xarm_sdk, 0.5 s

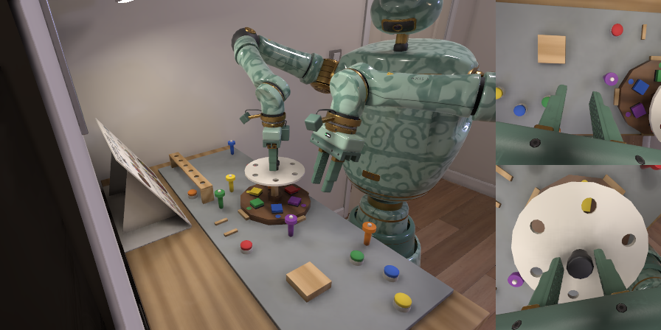R 439 -169 157, 0 0 -100, -79 -61 0, 41. L 528 58 217, 26 -11 -96, -38 -93 0, 31. Base. Camera 1019 376 550, -59 -67 -45, -73 68 -5
right.set_servo_cartesian([439.3, -168.8, 157.0, 179.9, 0.0, -52.6])
right.set_gripper_position(314)
left.set_servo_cartesian([528.4, 58.1, 216.8, 180.0, -16.3, -22.2])
left.set_gripper_position(237)
base.move(0.0, 0.0, 0.0)

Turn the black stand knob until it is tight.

right.set_servo_cartesian([439.1, -168.7, 157.1, 179.7, 0.0, -39.2])
left.set_servo_cartesian([528.6, 58.0, 216.7, 179.9, -16.3, -22.2])
